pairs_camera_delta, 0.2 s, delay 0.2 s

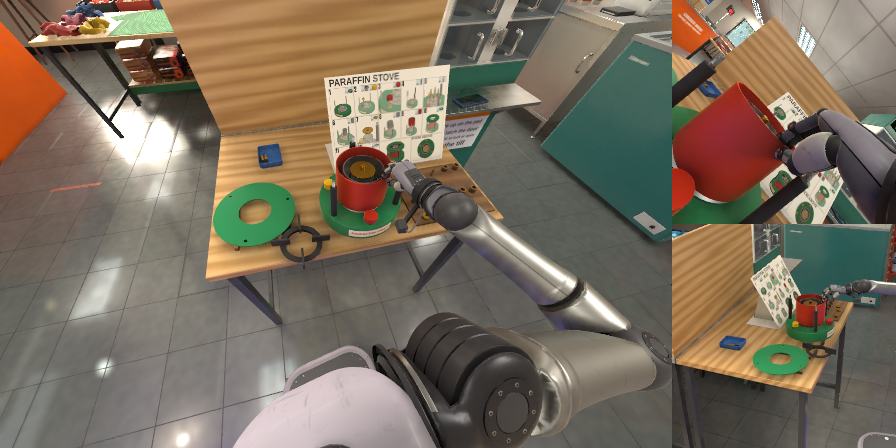R 128 -109 568, -26 -1 97, -34 -93 -10, 0, tips 8 39 101, 19 43 104, 5 47 106, -9 37 47. Base. Head -22 55. Camera 561, 0 -57 -82

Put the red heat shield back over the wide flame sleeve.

position x=+0 y=+7 z=+9 rotation rx=+0.2 ry=-0.2 rz=+0.1 thumb thumb_x=+18 thumb_y=+38 thumb_z=-34 index index_x=-4 index_y=-20 index_z=-12 middle middle_x=-1 middle_y=-30 middle_z=-27 ring ring_x=+0 ring_y=+0 ring_z=+0 | base forward=+0 left=+0 turn_left=+0.0 | head pan=+0.1 tilt=+0.0
